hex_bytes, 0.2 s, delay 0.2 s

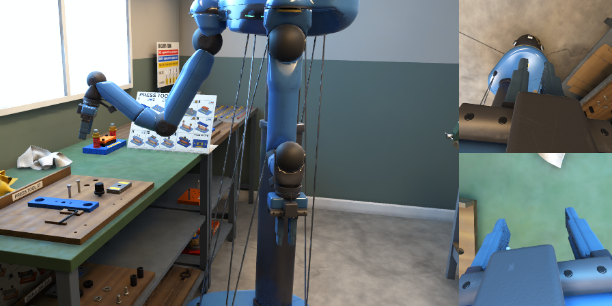R -581 375 1762, -28 96 3, -11 -6 99, 76. L 155 498 1062, 0 100 -1, -99 0 -10, 21. Base. Camera 1376, 0 24 97, 100 -2 0

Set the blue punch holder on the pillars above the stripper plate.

7D15887FE85D7F987530D800800800800800800C78800800800
